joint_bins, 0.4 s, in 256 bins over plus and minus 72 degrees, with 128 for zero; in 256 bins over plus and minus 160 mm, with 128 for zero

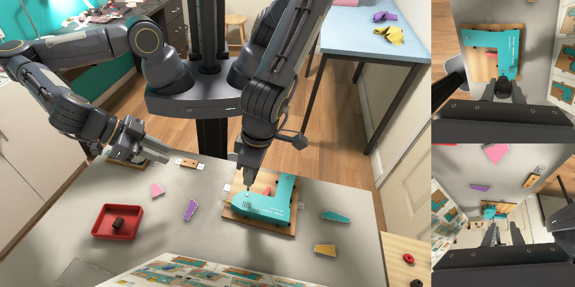R joints 68 72 79 111 -48 56 -63, 412 -134 163, 0 78 -62, -100 0 0, 30. L joints -12 46 5 98 -30 46 -78, 471 80 129, 0 -3 -100, 89 -45 1, 31. Torso joints 557. Base. Camera 850 -16 616, -72 2 -70, 6 100 -2

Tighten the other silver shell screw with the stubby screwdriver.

128 128 128 128 128 128 128 69 129 131 127 128 127 125 128 0 128 128 128 128
